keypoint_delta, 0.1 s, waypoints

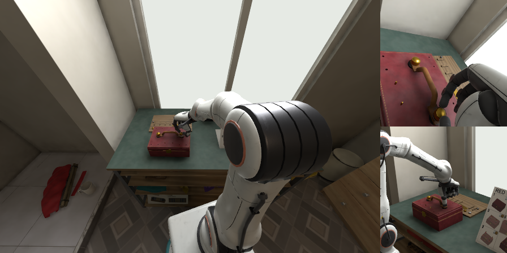R -53 584 574, -3 100 2, -61 -3 79, 4, tips 18 48 155, 31 83 158, 9 63 98, -14 59 88, -31 58 80. Base. Camera 709, 0 67 74, 100 0 0

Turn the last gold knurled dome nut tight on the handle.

R500501501498500501503501494t507504498i496495497m500500500r500500500l501500500 B500500500
